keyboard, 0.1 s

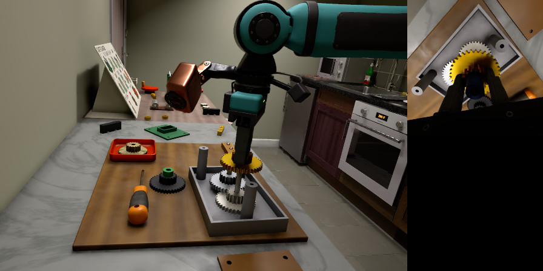R 92 201 507, 0 100 0, -33 0 -94, 34. Camera 334, 3 32 95, 100 -9 0

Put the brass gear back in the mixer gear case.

> a1 f6 x10
